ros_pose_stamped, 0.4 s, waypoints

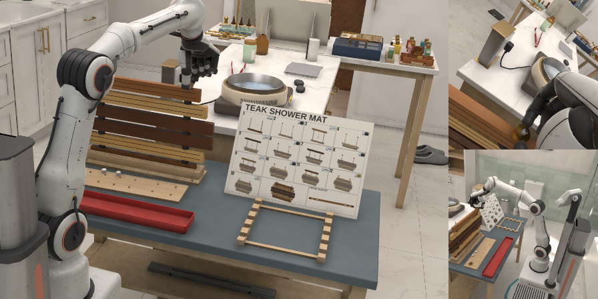R 702 -94 312, 0 -1 -100, 100 2 0, 12, tips 24 42 155, 25 88 156, 9 64 98, -14 59 88, -31 58 79. Base. Camera -880 -625 856, 88 23 -41, 28 -96 7
pose: {position: {x: 0.7021, y: -0.0940, z: 0.3116}, orientation: {x: 0.701, y: 0.713, z: -0.004, w: 0.002}}
gripper: {position: 0.0123}
thumb: {thumb_x: 0.0237, thumb_y: 0.0422, thumb_z: 0.1550}
index: {index_x: 0.0255, index_y: 0.0880, index_z: 0.1557}
middle: {middle_x: 0.0093, middle_y: 0.0635, middle_z: 0.0978}
ring: {ring_x: -0.0140, ring_y: 0.0590, ring_z: 0.0876}
little: {little_x: -0.0305, little_y: 0.0578, little_z: 0.0789}
base: {forward: 0.0000, left: 0.0000, turn_left: 0.000}

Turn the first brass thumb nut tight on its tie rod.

pose: {position: {x: 0.7023, y: -0.0931, z: 0.3111}, orientation: {x: 0.701, y: 0.713, z: -0.005, w: 0.003}}
gripper: {position: 0.0122}
thumb: {thumb_x: 0.0095, thumb_y: 0.0437, thumb_z: 0.1549}
index: {index_x: 0.0396, index_y: 0.0872, index_z: 0.1556}
middle: {middle_x: 0.0093, middle_y: 0.0635, middle_z: 0.0973}
ring: {ring_x: -0.0141, ring_y: 0.0589, ring_z: 0.0869}
little: {little_x: -0.0301, little_y: 0.0579, little_z: 0.0790}
base: {forward: -0.0002, left: 0.0001, turn_left: 0.000}
